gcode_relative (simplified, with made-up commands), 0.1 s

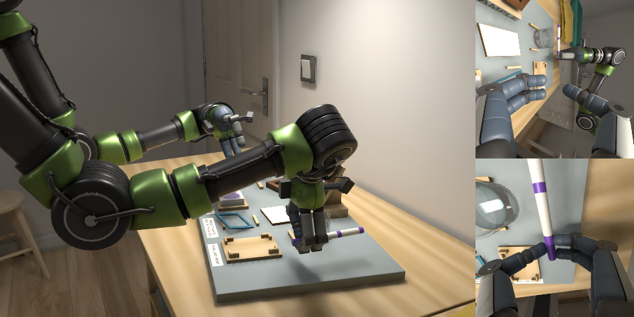R 625 -125 912, 0 1 -100, 6 -100 -1, 7, tips 0 -18 129, 12 6 130, -12 7 130. L 566 123 1019, 26 -87 -42, -7 -45 89, 21, tips 0 20 130, 12 -19 131, -12 -19 131. Base. Camera 384 -812 1310, 17 94 -30, 98 -18 -2

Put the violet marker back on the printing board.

T1 G91 G1 X0.1 Y-0.4 Z-2.4 A0.0 B0.0 C0.0 S0.0
T2 G91 G1 X-0.5 Y0.1 Z0.0 A0.0 B0.0 C0.0 S21.4
